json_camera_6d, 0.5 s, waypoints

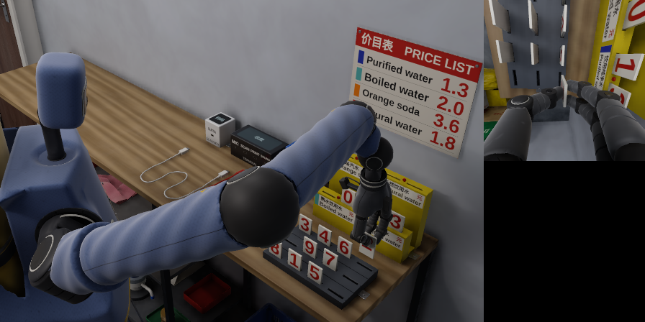R 315 189 1356, 9 78 62, 70 -49 52, 0, tips 0 -11 175, 15 10 177, -15 10 177. Base. Camera 1884, -1 -83 -55
{"arm": {"position": [0.315, 0.189, 1.356], "rotation": [-0.709, -0.384, 0.591, 0.699, -0.494, 0.517], "gripper": 0.000, "thumb": [0.000, -0.011, 0.175], "index": [0.015, 0.010, 0.177], "middle": [-0.015, 0.010, 0.177]}, "base": [0.000, 0.000, 0.000]}

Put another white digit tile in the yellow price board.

{"arm": {"position": [0.269, 0.101, 1.400], "rotation": [-0.710, -0.384, 0.591, 0.699, -0.492, 0.520], "gripper": 0.000, "thumb": [0.000, 0.013, 0.162], "index": [0.015, -0.007, 0.169], "middle": [-0.015, -0.009, 0.168]}, "base": [0.000, 0.000, 0.000]}
